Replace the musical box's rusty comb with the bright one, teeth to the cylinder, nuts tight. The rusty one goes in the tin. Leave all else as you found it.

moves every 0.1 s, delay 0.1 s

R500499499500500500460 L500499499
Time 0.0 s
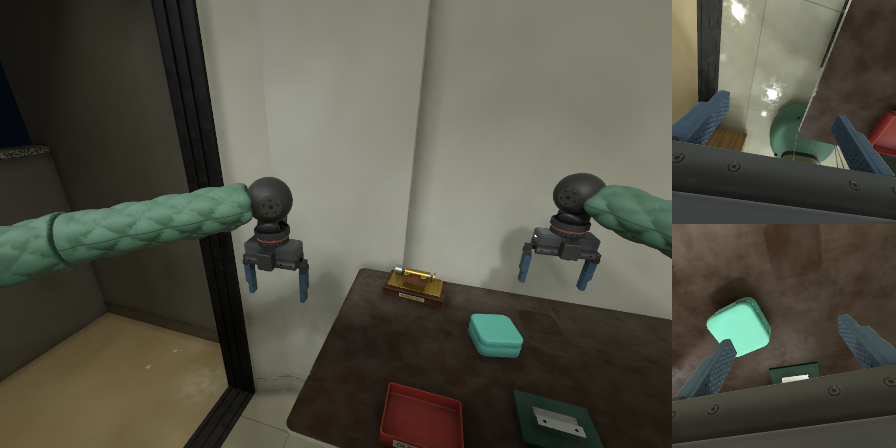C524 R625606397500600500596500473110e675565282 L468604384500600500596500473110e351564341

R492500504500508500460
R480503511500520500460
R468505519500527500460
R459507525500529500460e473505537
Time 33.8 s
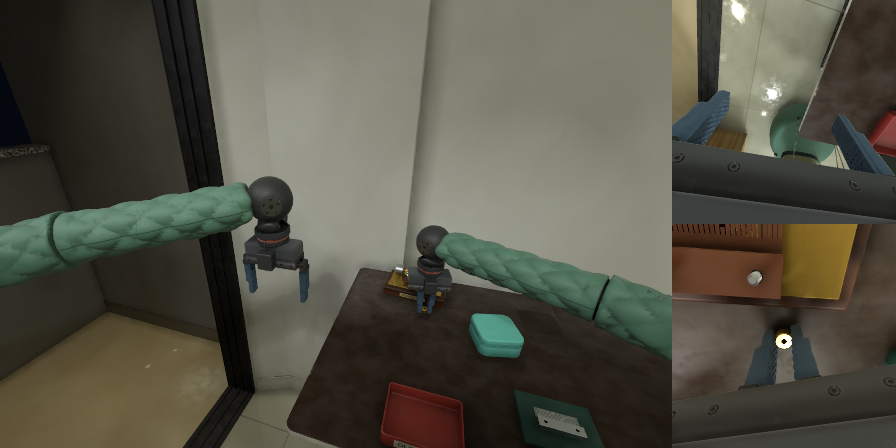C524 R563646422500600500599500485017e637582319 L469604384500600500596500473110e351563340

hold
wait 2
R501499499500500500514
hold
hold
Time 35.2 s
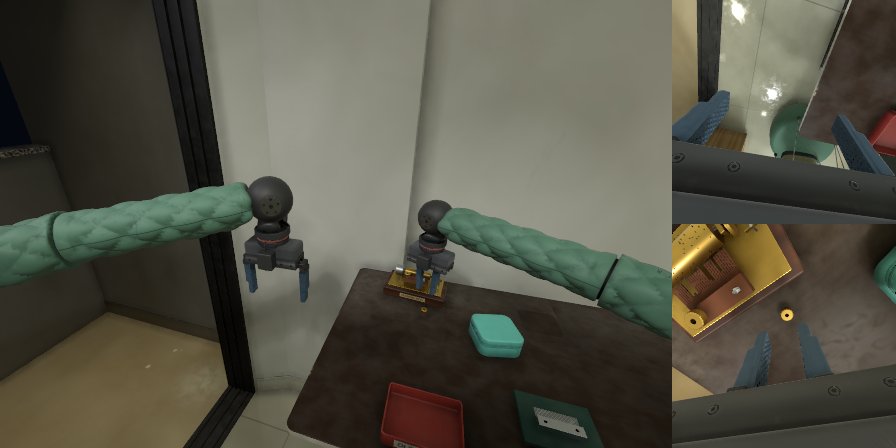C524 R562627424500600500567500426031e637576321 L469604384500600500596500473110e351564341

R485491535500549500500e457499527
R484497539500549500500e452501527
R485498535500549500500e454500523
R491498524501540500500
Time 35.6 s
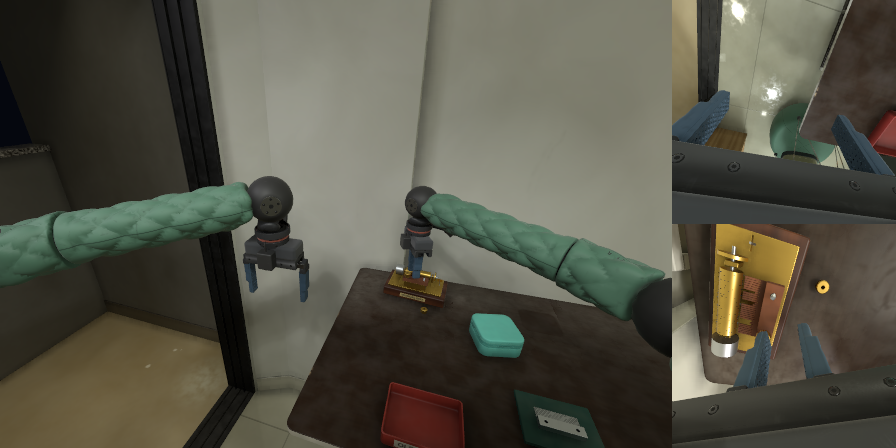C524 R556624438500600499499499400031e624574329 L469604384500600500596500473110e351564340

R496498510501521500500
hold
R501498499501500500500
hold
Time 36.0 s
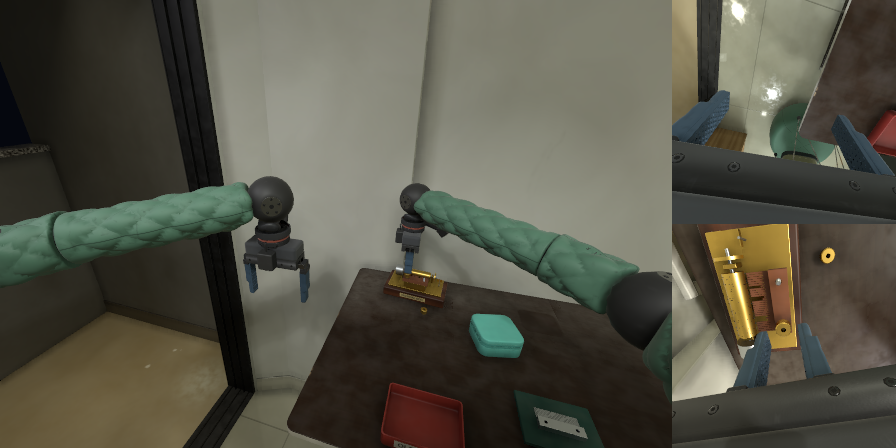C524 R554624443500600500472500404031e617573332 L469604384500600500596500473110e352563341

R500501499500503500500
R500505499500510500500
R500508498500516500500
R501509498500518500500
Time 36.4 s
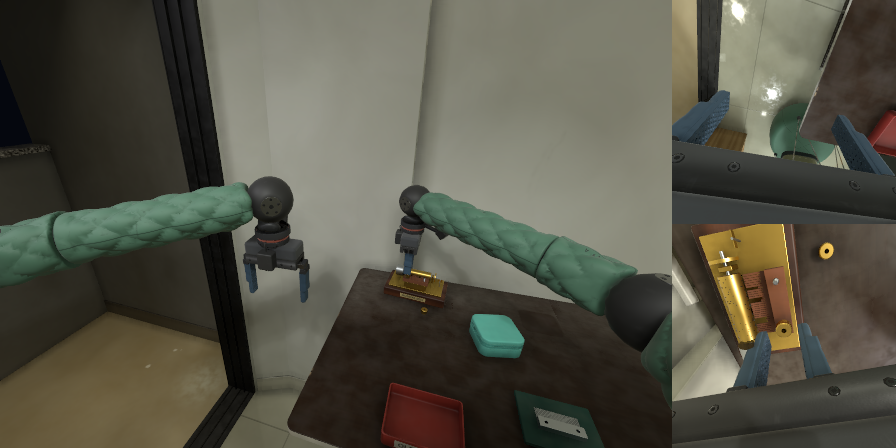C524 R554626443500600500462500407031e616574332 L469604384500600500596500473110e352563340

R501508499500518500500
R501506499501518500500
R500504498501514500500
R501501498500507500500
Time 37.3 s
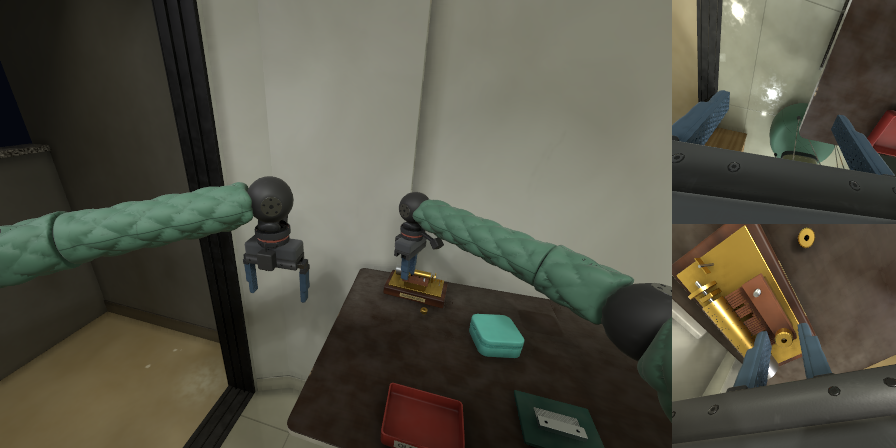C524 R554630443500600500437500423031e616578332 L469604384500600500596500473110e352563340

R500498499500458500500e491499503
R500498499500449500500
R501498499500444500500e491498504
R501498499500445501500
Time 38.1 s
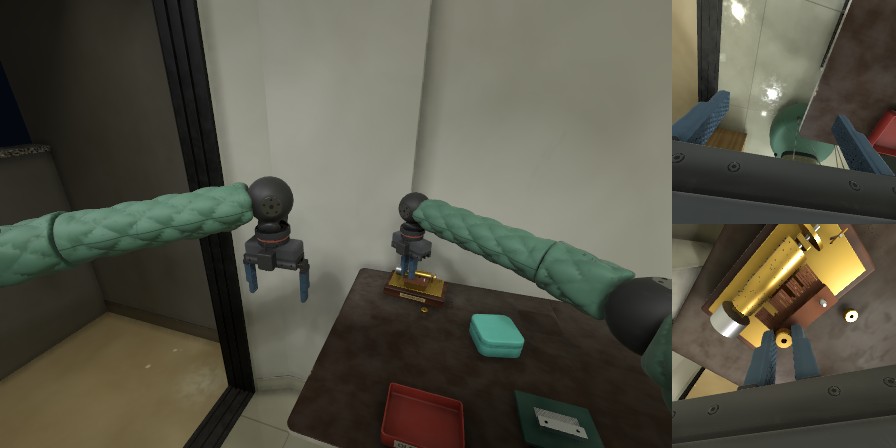C524 R554630443500600500566500425017e616575332 L469604384500600500596500473110e352563341

R500498499500444500500e490501504
R500498499500443500500
R501498499500444500500e491501503
R500498499500444501500
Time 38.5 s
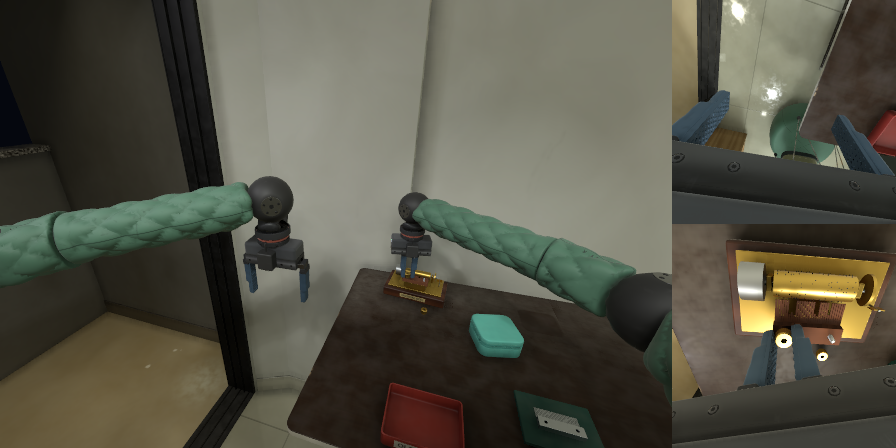C524 R554630443500600500600500499017e616574332 L469604384500600500596500473110e351563340

R500498499500444501500e491498504
R500498499500444500500
R500498499500443500500
R500498499500443500500
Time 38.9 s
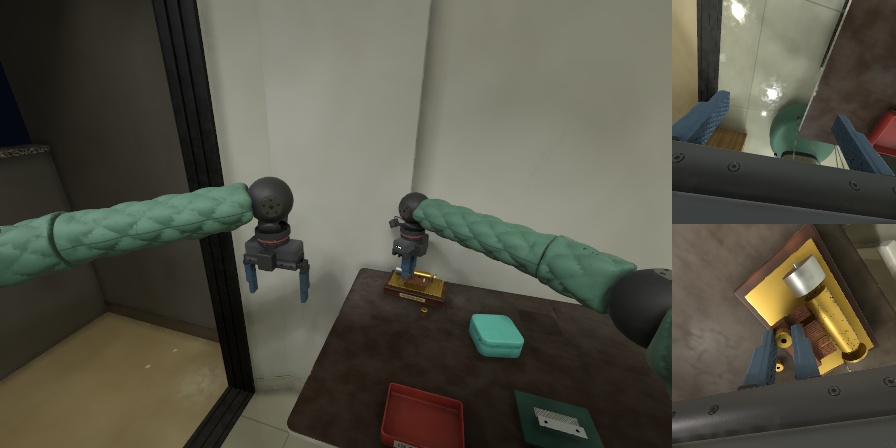C524 R554630443500600500568500574017e616572333 L469604384500600500596500473110e351563341

R500498499500444500500e490502504
R500498499500445501500
R500498498500444501500e492500503
R500498498500443500500
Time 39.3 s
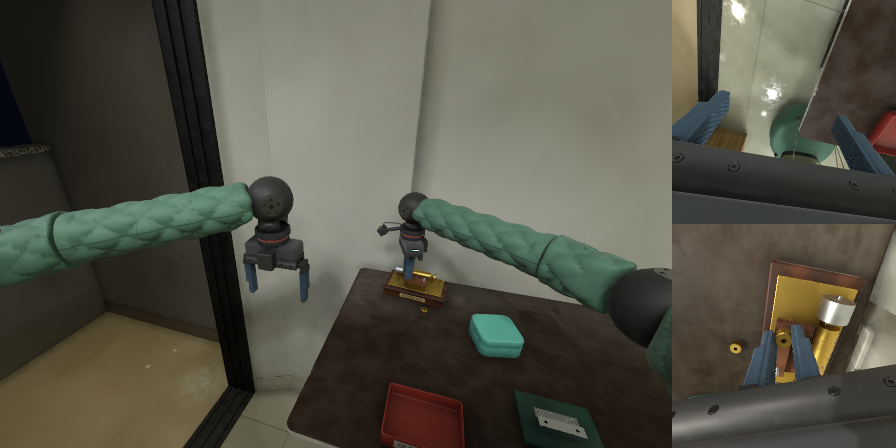C524 R554630443500600500491500600017e616572332 L469604384500600500596500473110e351563340

R500498498500445500500
R500498499500445500500e490502504
R500498499500445500500
R500498499500445500500
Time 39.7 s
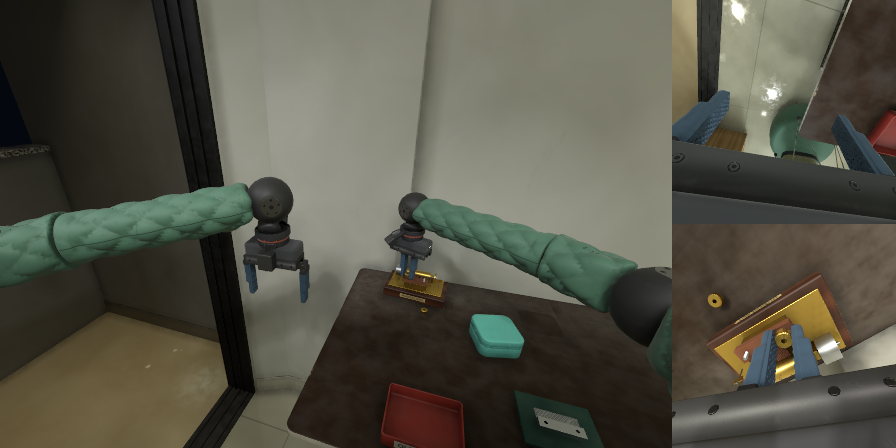C524 R554630443500600500419500559017e617571332 L469604384500600500596500473110e351563340

R500498498500444500500e490502505
R500498498500447500500
R500498498500467500500
R500498498500489500500
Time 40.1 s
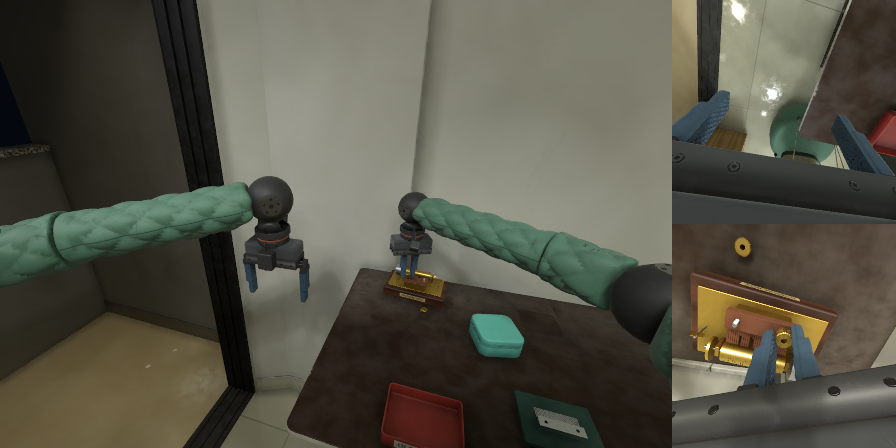C524 R554630443501600500402500481017e617570332 L469604384500600500596500473110e351563340

hold
hold
R500498499500514500510
R500498498500529500500e491503503
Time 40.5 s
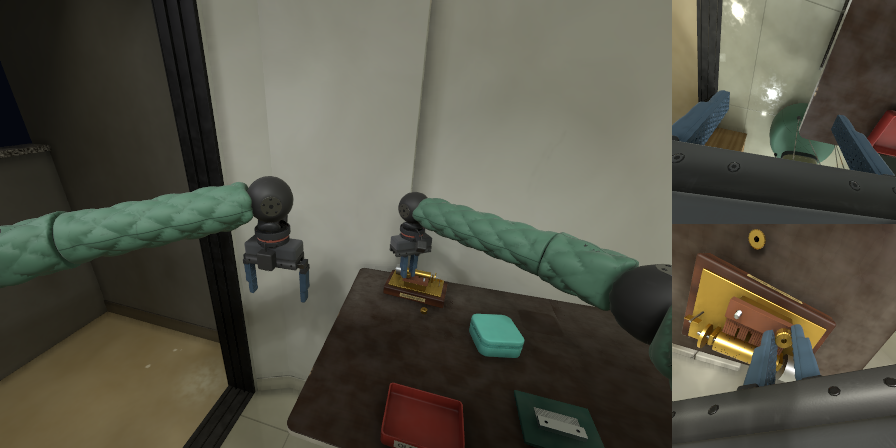C524 R554630443501600500404500471017e617570332 L469604384500600500596500473110e351563340

R500498498500543500500
R501498499500552500500e490505504
R501499499500556500500
R501499499500555500500e490506504
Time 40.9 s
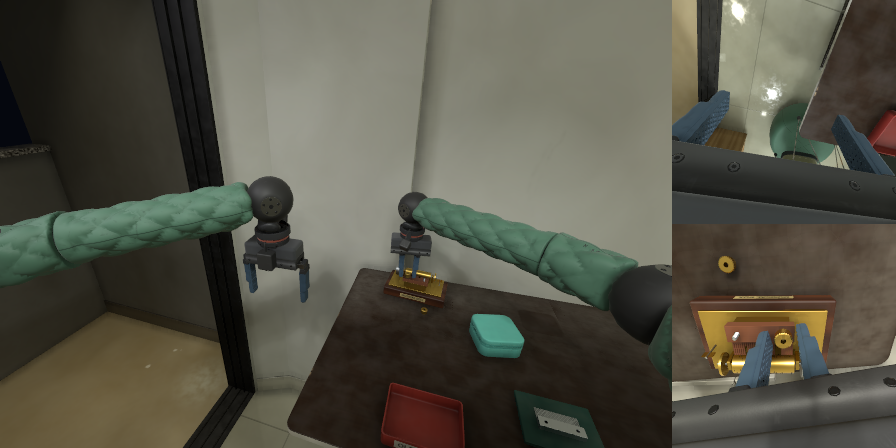C524 R554630443500600500404500529027e617570332 L469604384500600500596500473110e351563340

R501499499500555500500
R501498499500557500500e490504504
R500498498500556500500
R500498498500556500500
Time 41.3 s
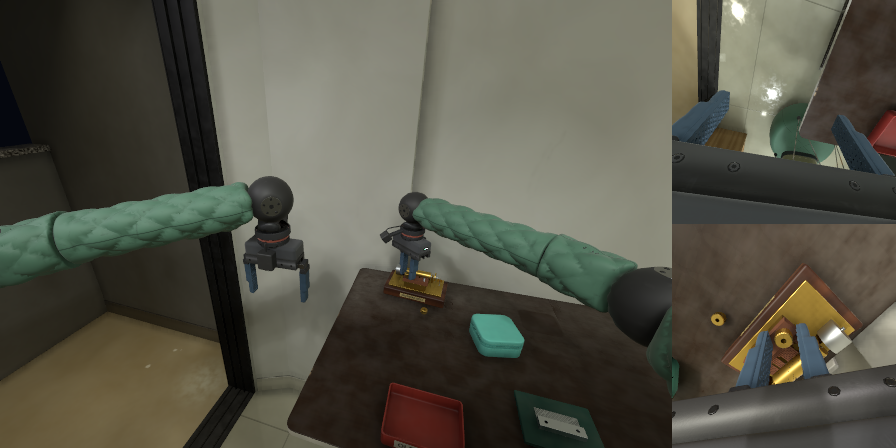C524 R554630443500600500457500590027e617571332 L469604384500600500596500473110e351563340

R501499498500556500500e490506505
R501499499500555500500
R501497499500556500500e491505503
R500498499500555500500
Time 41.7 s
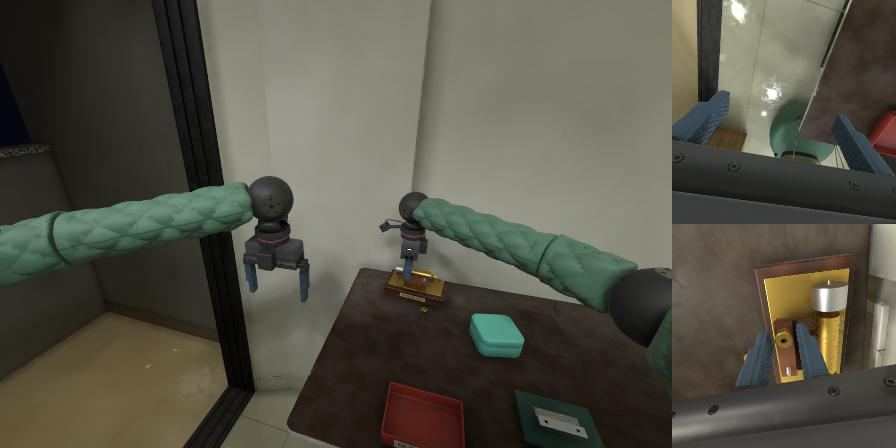C524 R554630443500600500539500592027e617572332 L469604384500600500596500473110e351563340

R500498499500556500500e490504504
R500499498500555500500
R501497499500555500500
R501498499500555500500e490506504
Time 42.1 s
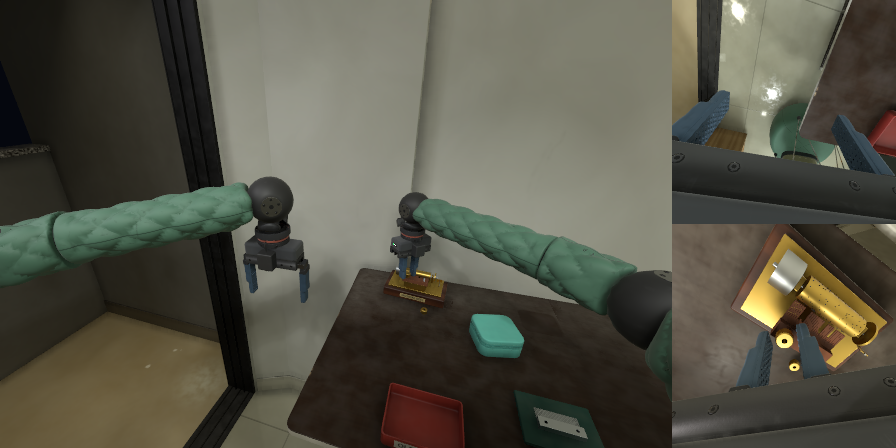C524 R554630443500600500595500533027e617573332 L469604384500600500596500473110e351563340

R500499499500556500500
R500499498500557500500e491506503
R501499498500555500500
R501498499500556500500e491505503
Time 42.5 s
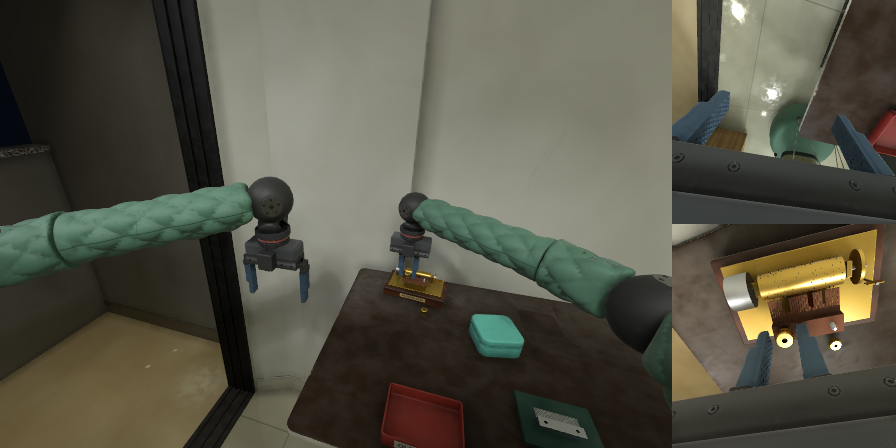C524 R554630443500600500588500452027e616574332 L469604384500600500596500473110e351564340

R500499499500556500500
R500498499500557500500
R501498498500556500500e491507503
R501498498500557500500
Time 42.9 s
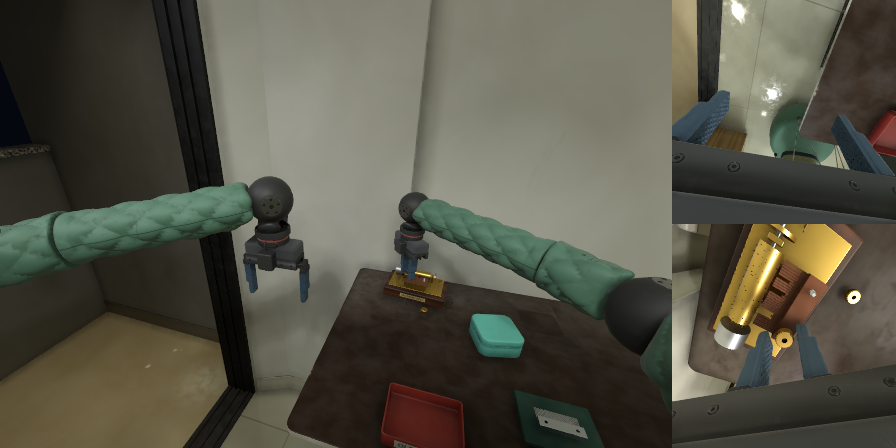C524 R554630443500600500524500403027e616576332 L469604384500600500596500473110e351563340

R501498499500557500500e491503503
R500499499500551500500
R501497499500532500500
hold
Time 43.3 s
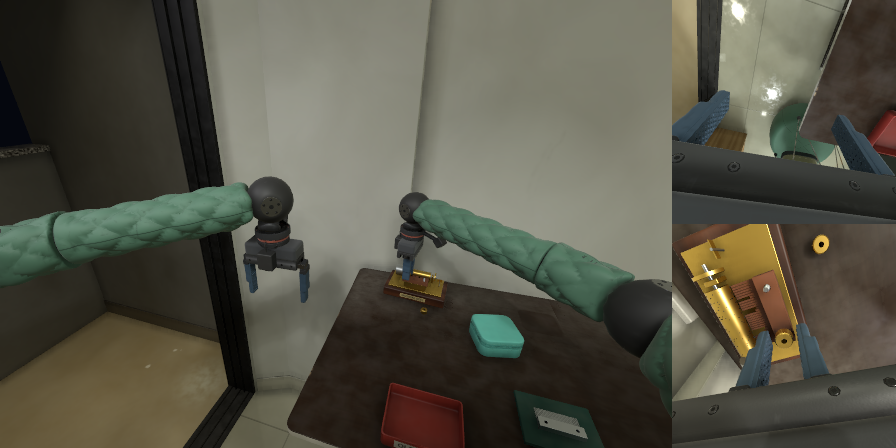C524 R554630443500600500445500417027e616577332 L469604384500600500596500473110e351563340

hold
hold
R500498499501486500473
R500498499501471500500
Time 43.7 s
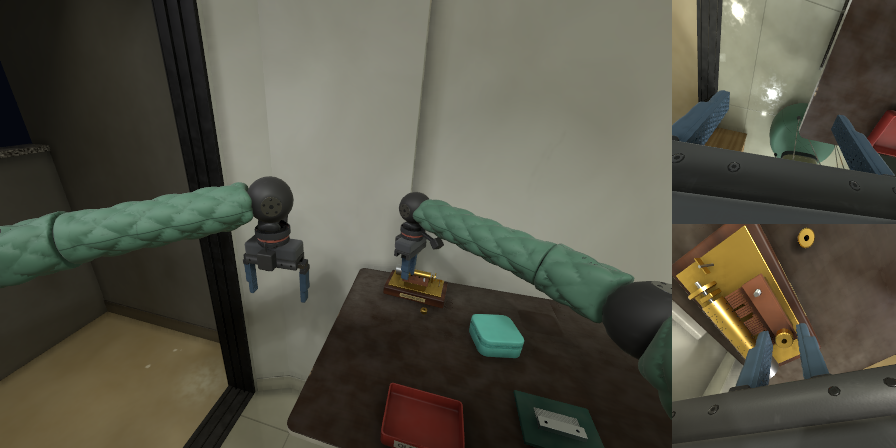C524 R554630443500600500436500423027e616577332 L469604384500600500596500473110e351563340

R500498498500458500500e491499504
R500499498500449500500
R500498499500446500500e490500504
R501498499500444500500
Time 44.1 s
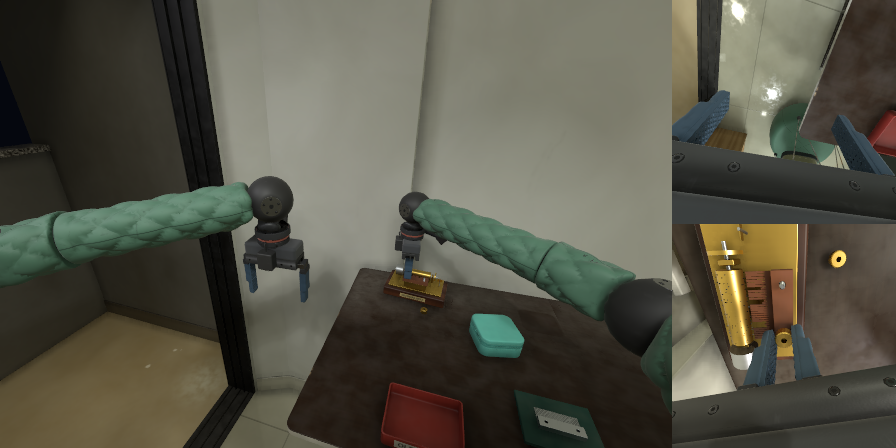C524 R554630443500600500489500401018e617576332 L469604384500600500596500473110e351563340

R501498499500444500500e490498505
R501498499500444500500
R501498499500444500500e491500503
R500498499500443500500
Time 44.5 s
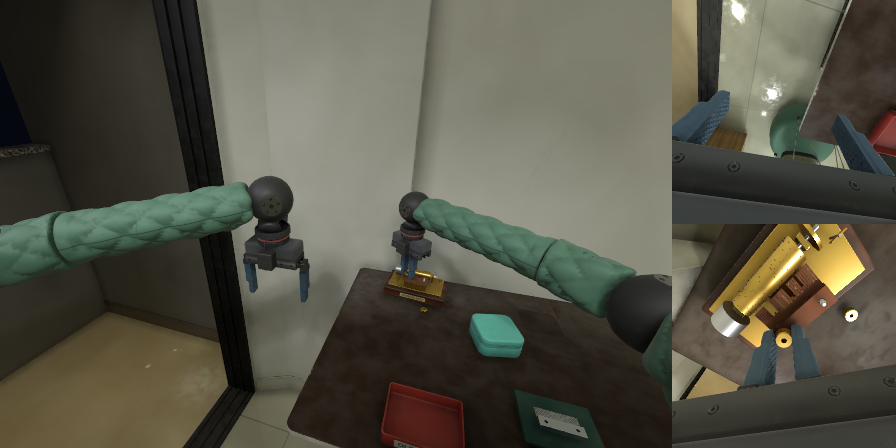C524 R554630443500600500566500425018e617574332 L469604384500600500596500473110e352563341

R500498499500444500500e490499504
R500498499500444500500
R501498499500445500500
R500498499500445500500e491500503
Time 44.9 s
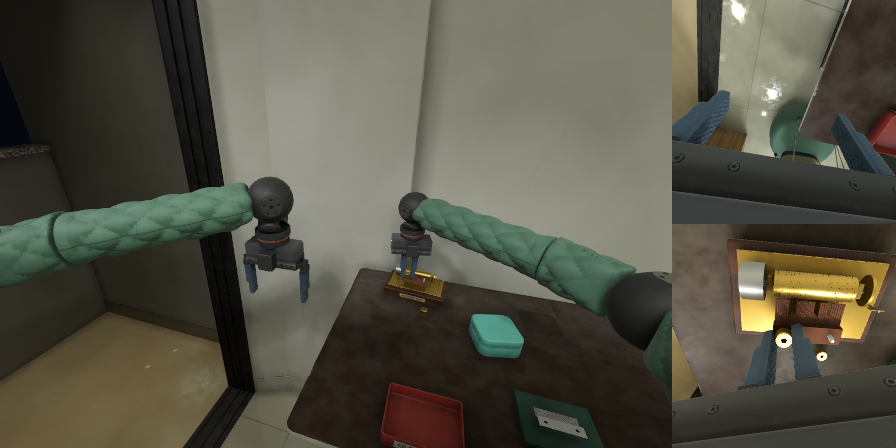C524 R554630443500600500600500500018e616573332 L469604384500600500596500473110e351563341

R500498499500445500500
R500498499500445500500
R500498499500443501500e491502503
R500498499500443501500
